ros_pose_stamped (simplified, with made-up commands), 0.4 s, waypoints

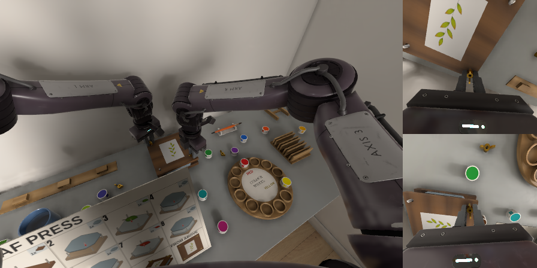R 510 8 74, 0 0 -100, -80 -60 0, 14. L 583 200 74, 10 9 -99, -70 71 0, 14. Base. Camera 136 -4 601, 67 -4 -74, -6 -100 0
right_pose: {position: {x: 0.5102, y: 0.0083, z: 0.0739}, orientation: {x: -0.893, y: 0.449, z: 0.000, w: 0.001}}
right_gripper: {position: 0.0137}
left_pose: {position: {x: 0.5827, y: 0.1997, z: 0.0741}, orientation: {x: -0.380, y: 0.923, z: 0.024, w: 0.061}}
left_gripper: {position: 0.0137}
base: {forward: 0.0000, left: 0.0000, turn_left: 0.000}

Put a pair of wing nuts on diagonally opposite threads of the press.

right_pose: {position: {x: 0.5081, y: 0.0065, z: 0.0739}, orientation: {x: -0.590, y: 0.808, z: 0.000, w: 0.000}}
right_gripper: {position: 0.0000}
left_pose: {position: {x: 0.5826, y: 0.2008, z: 0.0722}, orientation: {x: 0.076, y: 0.995, z: -0.002, w: 0.064}}
left_gripper: {position: 0.0004}
base: {forward: -0.0002, left: 0.0003, turn_left: 0.000}
